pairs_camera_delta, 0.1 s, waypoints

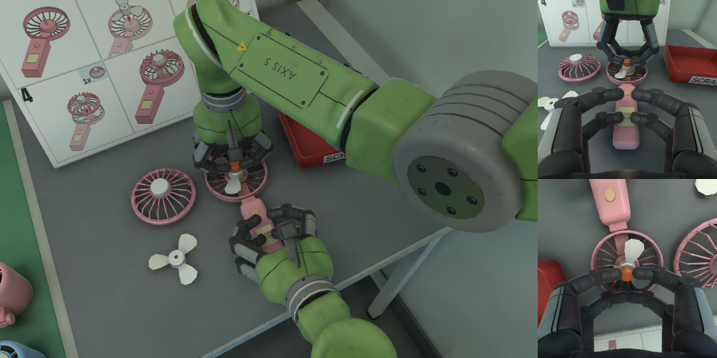R -58 -30 702, 1 54 84, -97 20 -11, 11, tips 18 -14 130, 18 14 130, -18 5 129, -18 -5 129. L -7 64 622, -35 -46 81, 92 -34 21, 8, tips 18 12 130, 18 -12 131, -18 -12 131, -18 12 130. Base. Camera 604, -1 -53 -85

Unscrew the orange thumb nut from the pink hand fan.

R: position x=-9 y=+2 z=-1 rotation rx=-0.3 ry=-16.8 rz=-26.7 grip=-11 thumb thumb_x=+0 thumb_y=+15 thumb_z=-9 index index_x=+0 index_y=-23 index_z=-16 middle middle_x=+0 middle_y=-20 middle_z=-16 ring ring_x=+0 ring_y=+20 ring_z=-16 | L: position x=-1 y=+7 z=+8 rotation rx=-0.6 ry=+0.6 rz=+0.2 grip=-1 thumb thumb_x=+0 thumb_y=+0 thumb_z=+1 index index_x=+0 index_y=+0 index_z=+0 middle middle_x=+0 middle_y=+1 middle_z=+1 ring ring_x=+0 ring_y=+9 ring_z=+5 | base forward=+0 left=+0 turn_left=+0.0
